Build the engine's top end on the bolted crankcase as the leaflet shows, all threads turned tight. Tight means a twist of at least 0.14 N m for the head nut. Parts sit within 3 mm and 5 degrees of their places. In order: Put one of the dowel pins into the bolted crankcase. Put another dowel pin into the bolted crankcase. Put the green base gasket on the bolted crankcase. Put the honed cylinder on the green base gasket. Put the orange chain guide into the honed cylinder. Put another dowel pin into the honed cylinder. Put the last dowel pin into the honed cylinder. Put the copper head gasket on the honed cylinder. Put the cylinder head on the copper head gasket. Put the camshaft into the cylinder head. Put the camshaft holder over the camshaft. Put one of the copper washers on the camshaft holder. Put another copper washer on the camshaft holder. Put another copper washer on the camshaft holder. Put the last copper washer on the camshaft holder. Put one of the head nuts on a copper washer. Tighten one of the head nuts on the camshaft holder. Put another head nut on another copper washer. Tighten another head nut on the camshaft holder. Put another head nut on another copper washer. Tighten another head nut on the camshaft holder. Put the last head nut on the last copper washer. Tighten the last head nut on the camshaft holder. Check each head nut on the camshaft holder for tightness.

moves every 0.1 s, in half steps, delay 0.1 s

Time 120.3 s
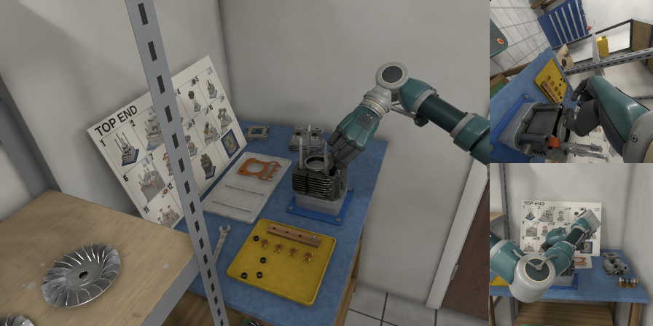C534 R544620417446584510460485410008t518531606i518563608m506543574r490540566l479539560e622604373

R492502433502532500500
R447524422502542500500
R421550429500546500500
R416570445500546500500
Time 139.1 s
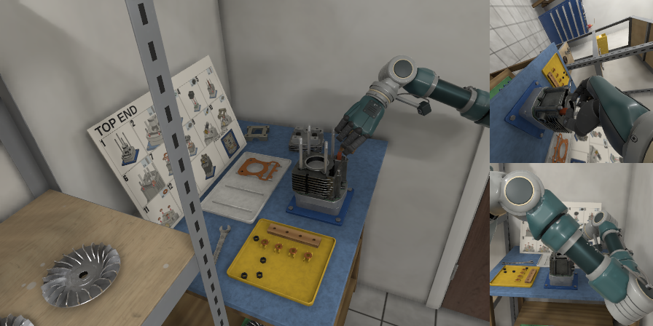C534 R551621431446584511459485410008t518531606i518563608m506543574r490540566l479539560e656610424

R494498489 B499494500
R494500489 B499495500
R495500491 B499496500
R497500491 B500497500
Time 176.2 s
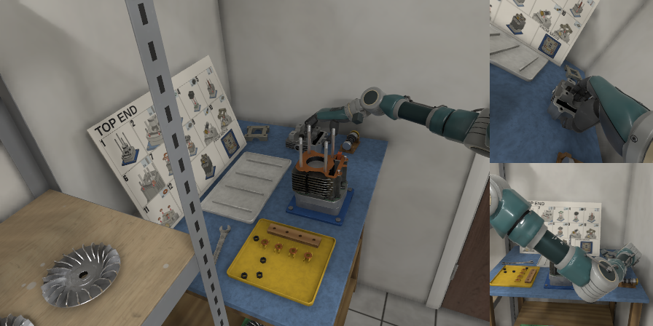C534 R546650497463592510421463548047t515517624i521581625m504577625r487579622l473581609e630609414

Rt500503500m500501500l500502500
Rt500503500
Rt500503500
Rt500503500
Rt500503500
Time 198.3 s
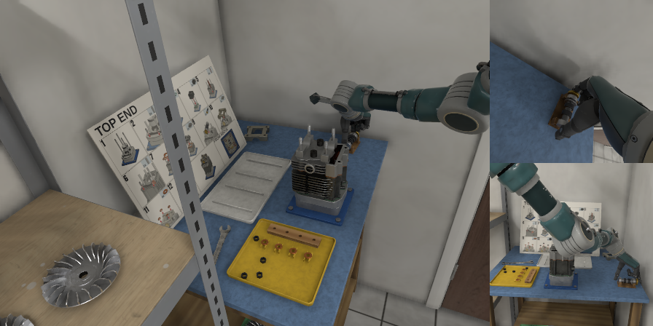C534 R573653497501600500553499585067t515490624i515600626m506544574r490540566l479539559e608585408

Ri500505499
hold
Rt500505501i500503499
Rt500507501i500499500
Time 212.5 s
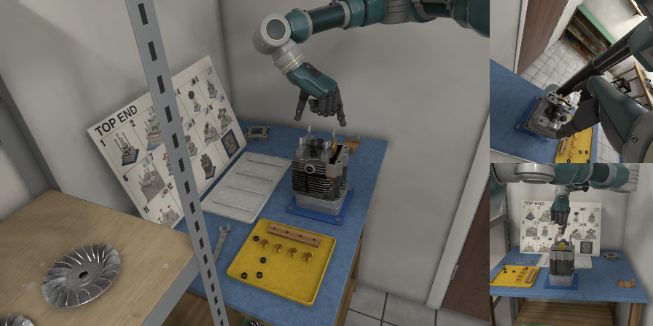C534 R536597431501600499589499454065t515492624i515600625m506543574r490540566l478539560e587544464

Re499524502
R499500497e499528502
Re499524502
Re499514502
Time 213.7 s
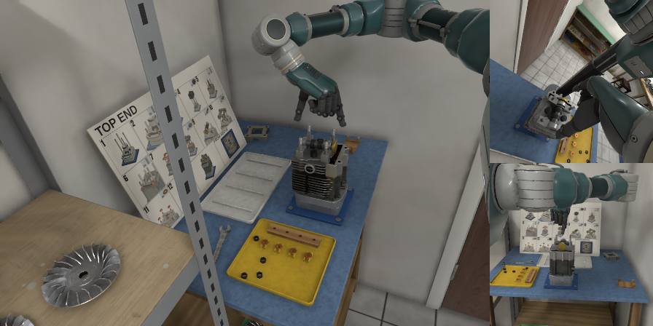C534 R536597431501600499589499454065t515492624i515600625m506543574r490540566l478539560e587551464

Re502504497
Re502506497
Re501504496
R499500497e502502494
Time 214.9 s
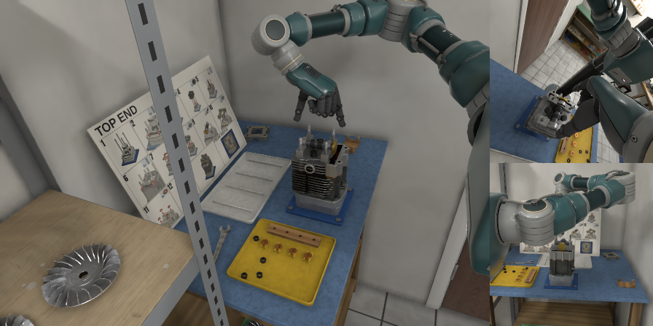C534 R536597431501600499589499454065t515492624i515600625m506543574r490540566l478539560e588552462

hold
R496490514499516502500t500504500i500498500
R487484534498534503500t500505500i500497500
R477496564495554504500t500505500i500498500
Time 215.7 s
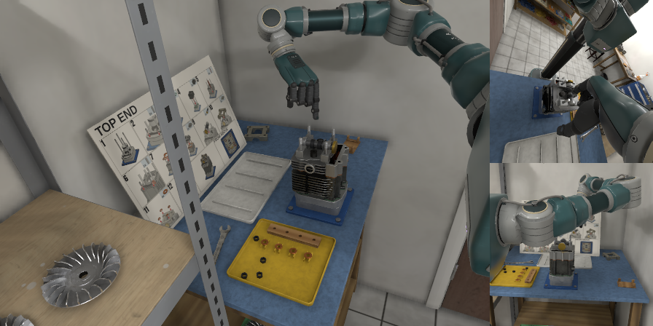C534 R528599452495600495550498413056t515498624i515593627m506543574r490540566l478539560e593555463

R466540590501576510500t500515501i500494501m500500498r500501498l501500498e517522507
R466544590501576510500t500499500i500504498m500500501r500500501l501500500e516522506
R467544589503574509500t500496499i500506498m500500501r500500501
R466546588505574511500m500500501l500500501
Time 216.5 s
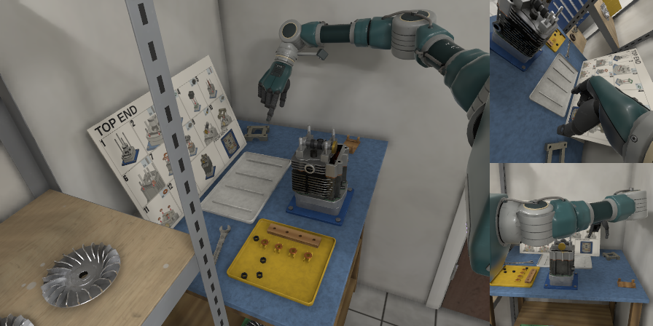C534 R512618492483598511444499417055t515499624i515593627m506543574r490540566l479539560e599565466

R462550583510574507500t500499500i500507498m500501500r500501500e487512498
R462554583511576505500t500498500i500505498m500500501r500501500e478516497
R462554583513576506500i500507498m500500501r500500501e466516497
R463556581514574504500i500504498l500500501e447514493
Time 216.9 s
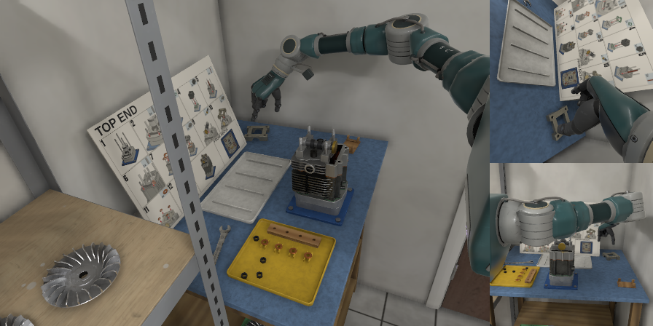C534 R504630511490597524409500459054t515499625i515593627m506544575r490541566l478539559e596567466

R463554577512572503500i500504498e434522487
R469550561511562502500i500504498e431528485
R477542545510548499500t500504501m500500499r500500499l501500500e439530483
R487524523507528500500t501517501i500492501m500500497r500500497l501500498e461522486
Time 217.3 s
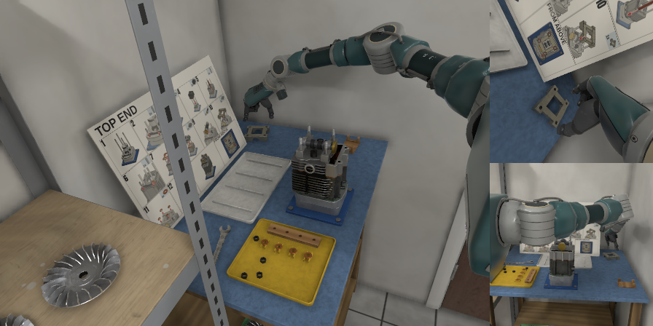C534 R497641527502595532400500506055t515499625i515593627m506544575r490540567l478539560e584571464

R495512504504514501500t501529499i500479501l501500497e478514493
Rt501532497i501474500m500500497r500500497e492510497
Rt499485499i499519497m500500502r500500502l500500501
R499498494i499525497l500500502
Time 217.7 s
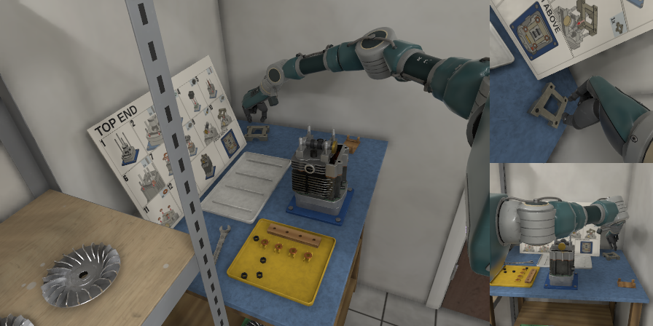C534 R496644530506594533401500516012t516528624i516567629m506544571r490540563l479539557e579573462

Rt499501500i499496497r500500502
Rt500512499i500485498r500500501
Rt500509499i500491498
R503498495t500492499i500509499
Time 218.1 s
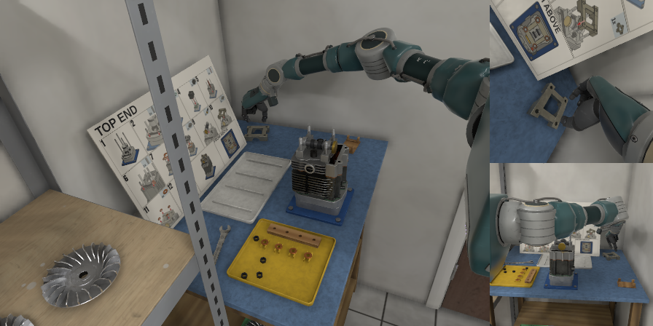C534 R496644530506594533401500516026t514518625i515574627m506544574r490540566l479539559e579574462

Rt500485500i500515500
Rt500482500i500517500
hold
hold
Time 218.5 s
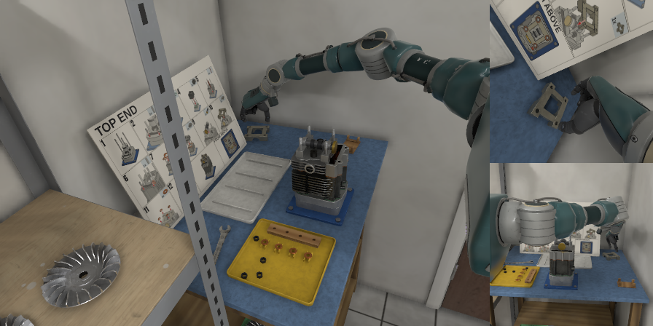C534 R496644530506594533401500516050t515503625i515591626m506544574r490540566l479539559e579574462

hold
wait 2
R502500494
R501514484
R501528474
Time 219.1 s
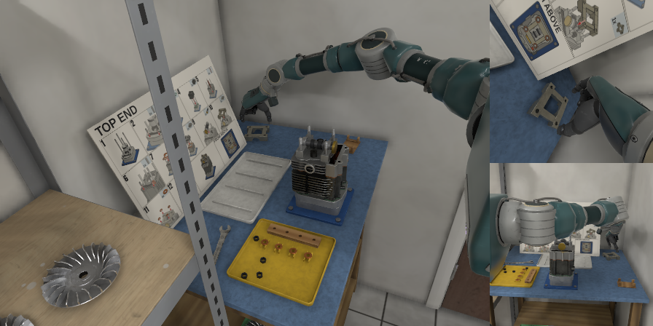C534 R496644530506594533401500516056t514498625i515595626m506544574r490540566l479539559e579574462

R502528475
R502520482
R502512489
R502508494
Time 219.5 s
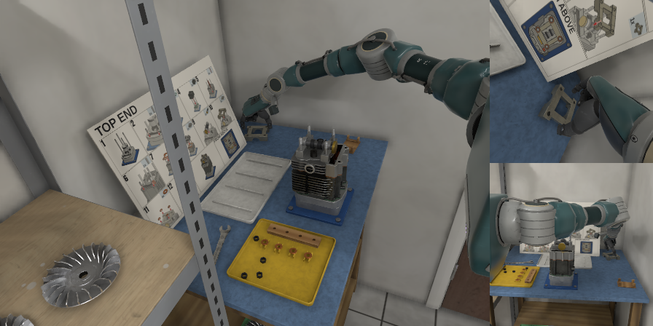C534 R496649526506594533401500516056t514498625i515595626m506544574r490540566l479539559e580574462

R502510494
R502512494
R501514496
R502514497
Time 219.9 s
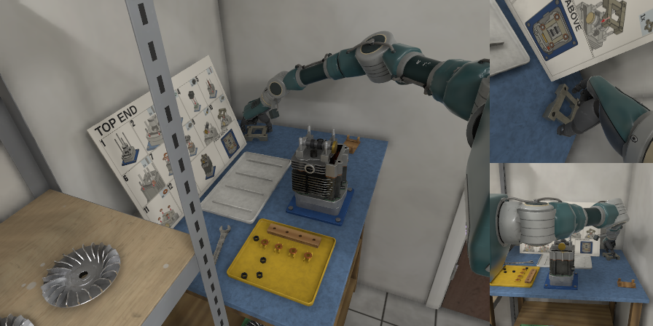C534 R496653526506594533401500516056t514498625i515595626m506544574r490540566l479539559e580576462

R503508495
hold
hold
hold
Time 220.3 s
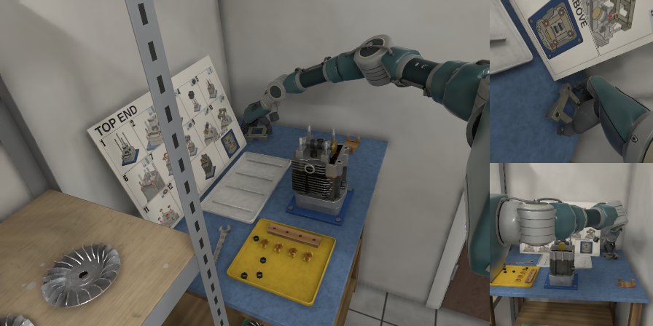C534 R496655526506594533401500516056t514498625i515595626m506544574r490540566l479539559e579578462

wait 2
Rt500504500i500496500
hold
Ri500496500
Rt500504500i500496500
Ri500496500
Rt500504500i500496500
Rt500504500i500496500
Ri500501500
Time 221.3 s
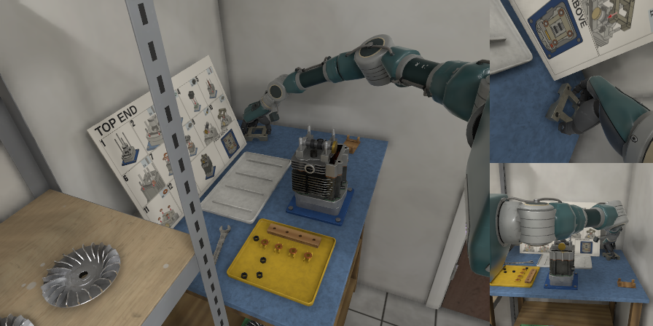C534 R496655526506594533401500516045t515505625i515587626m506544574r490540566l479539559e579578462

Rt500499500i501500500
Rt501507500i501492500m500500499r500500499l500500499
Rt501516499i501483499m500500497r500500497l500500497
Rt501522498i501477498l501500497
R501494496m500500497r500500497
R501486496t501523497i502477497m500500497r500500497l501501498
R501480496m500500497l500500498
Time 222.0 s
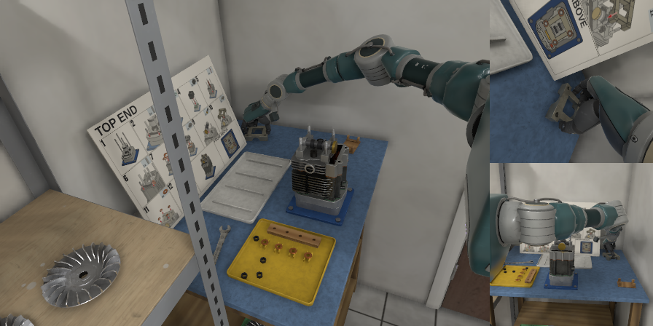C534 R496655526506594533401500516042t515508624i515585625m506544571r490540563l479539556e579578462

R503478495m500500497r500500497l500500498
R502470494500508500500m500500497r500500497l500500498e507492500
R501454491500520500500
R502438487502534501500t501523498m500500497r500501497l500501498e502454501
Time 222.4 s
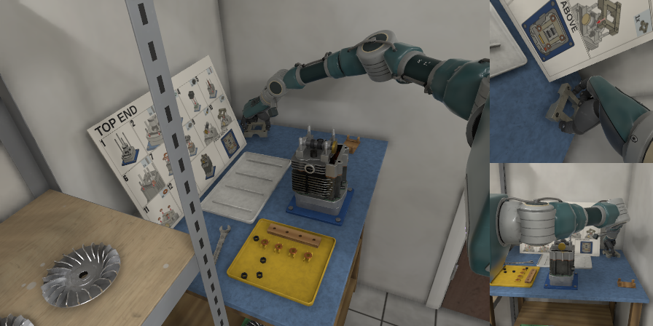C534 R496649526507594533402500520042t515508624i515585625m506544567r490540559l479540554e580575462

R505426482503544499500e504446498
R508420477501550498500e504456498
R512412467500558500500m500501498r499501499l500501499e508464498
R521408454500566500500e510474499
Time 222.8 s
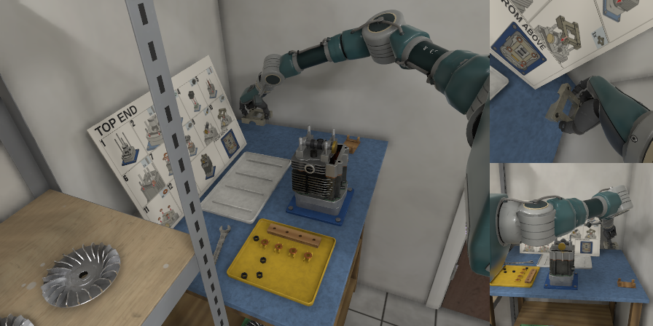C534 R498634522517594529414500550042t515508624i515585625m506544564r490541557l479540552e582564463

R527408438503570499500e506468494
R532416427501570498500r500502499l500501499
R534426417501570498500
R538436410501570498500
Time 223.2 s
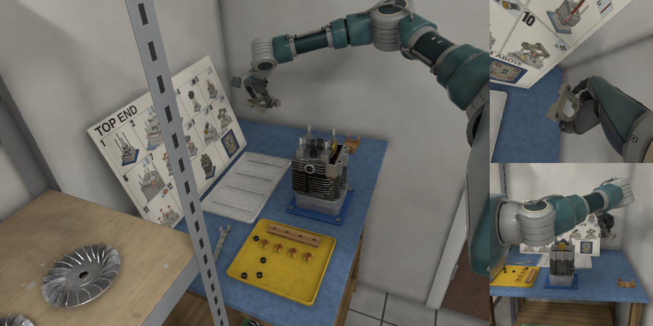C534 R504616509529594518449499586042t515508624i515585625m506545563r490542556l478542551e584556462

R542446408498572499500e477468484
R544452405498572499500e475470483
R547460401498570496500e476470482
R548466400498570496500e479474484
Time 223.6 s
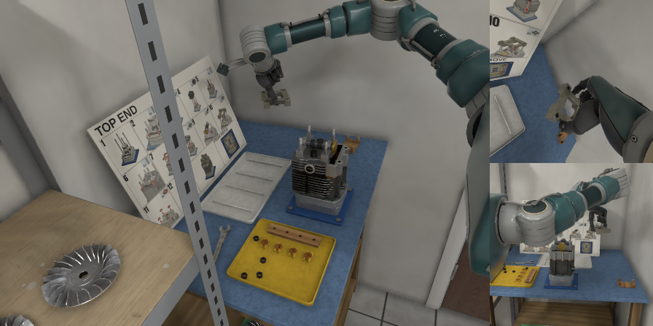C534 R513605489533594502498499600042t515508624i516585625m506545563r490543556l478542551e582549459

R549470398497566498500e488482489
R548474395497558498500e496472488
R549480393497538498500e507456483
R549480391497518498500e517450482
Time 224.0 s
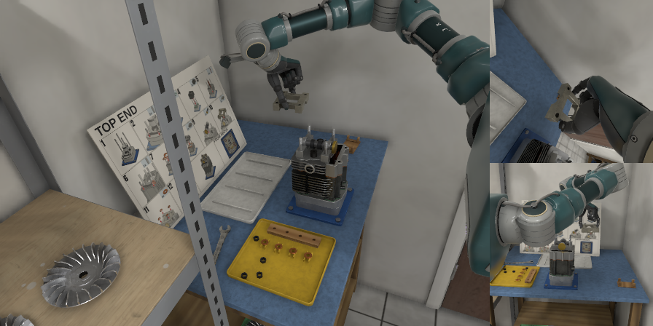C534 R524600468530594487541499591042t515508624i515585625m506545563r490543556l478542551e580543456

R550484389e519458486
R549488391e515466488
R548492392e511474488
R548496392e506478487
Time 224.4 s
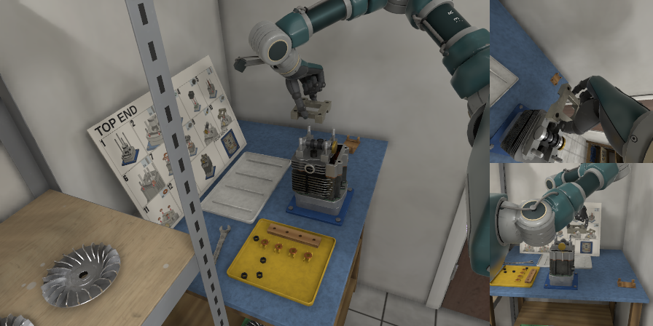C534 R534597446530594486545499589042t515508624i515585625m506545563r490543556l478542551e585533453

R543498403e501470481
R536498421e497464476
R524498446e497476483
R513500470
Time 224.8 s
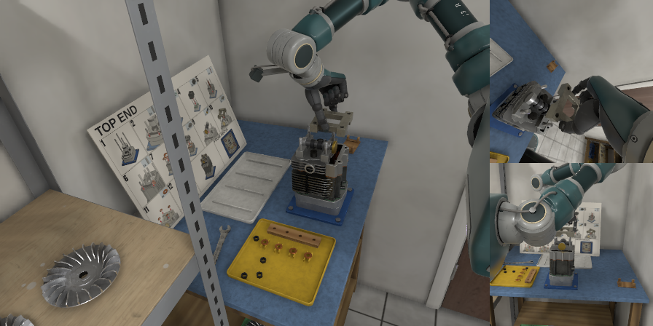C534 R543597428530594486545499589042t515508624i515585625m506545563r490543556l478542551e585526449

hold
R502500494
hold
hold
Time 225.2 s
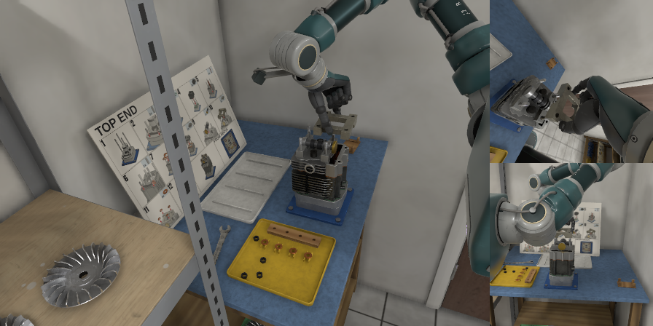C534 R543597427531594485545500589042t515508624i516585625m506545563r490543556l478542551e585525448

hold
hold
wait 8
R485502504
R470506513500498500500
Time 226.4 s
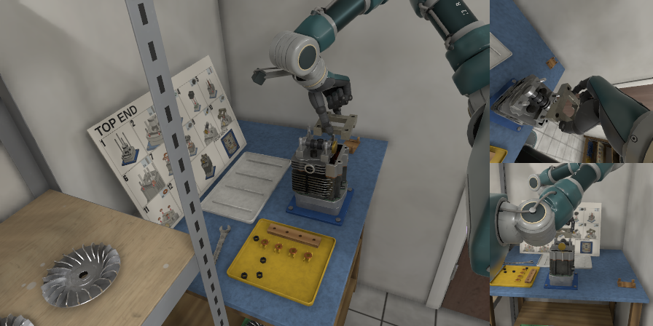C534 R543597426531594484545500589042t515508624i515585625m506545563r490543556l478542551e585525448

R462508518
R465508517
R473504511
R484502506502498501500
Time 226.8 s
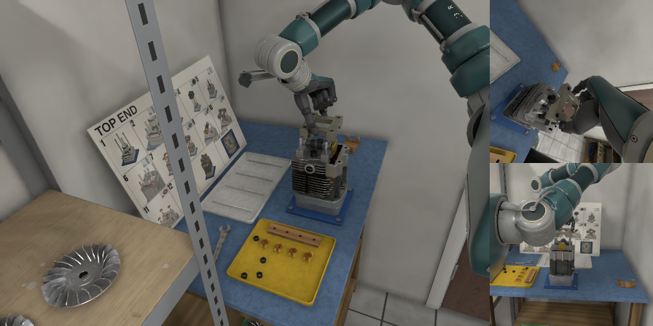C534 R535599430531594484544500590042t515508624i516585625m506545563r490543556l478542551e580527448

R493504500
R499506497
R501506498
R501508498
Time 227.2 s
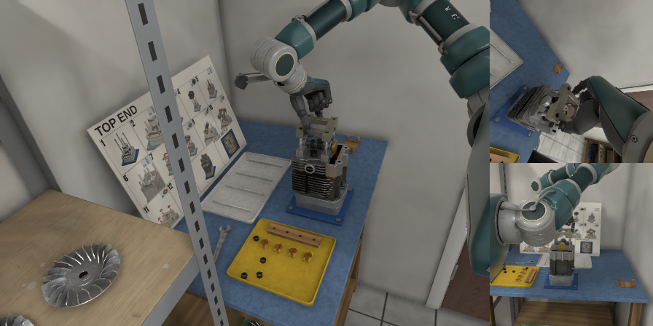C534 R534600431531594485544500590042t515508624i516585625m506545563r490543556l478542551e578528447

R499510497
R501510496
R502510497
R502510497
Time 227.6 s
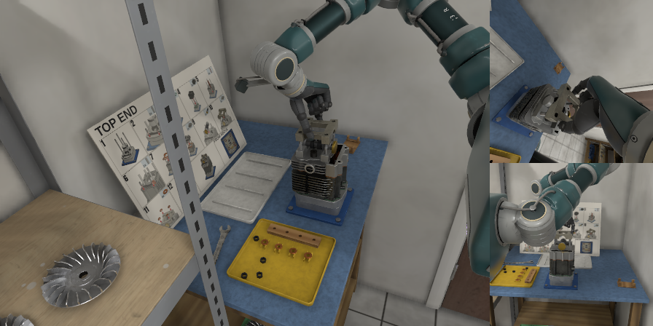C534 R534603431531594485544500590042t515508624i515585625m506545563r490543556l478542551e577529448

R501506498
hold
hold
hold
R501506498
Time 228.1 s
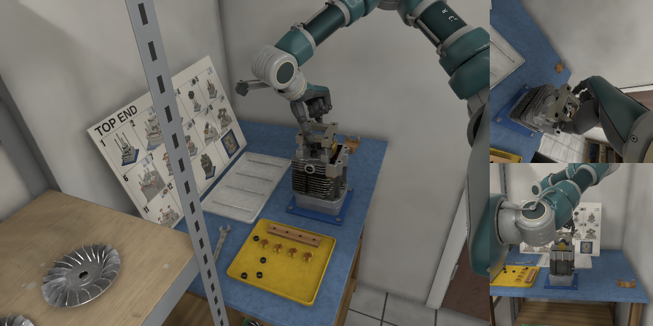C534 R534604431531594485544500590042t515507624i515584625m506545563r490543556l478542551e577530448

R502514497
R502518497
R501518498
R499520497
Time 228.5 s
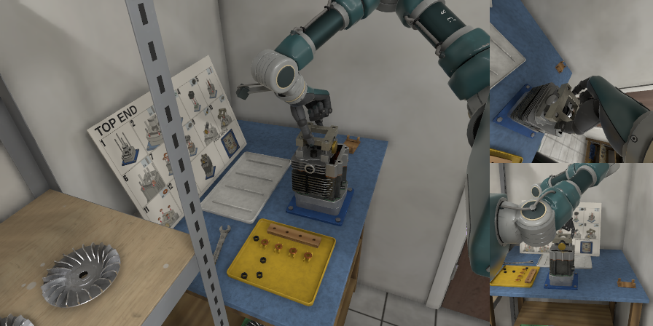C534 R534606431531594485544500590042t515507624i515584625m506545563r490543556l478542551e576531448

R499518497e491504499
R501510498
hold
hold
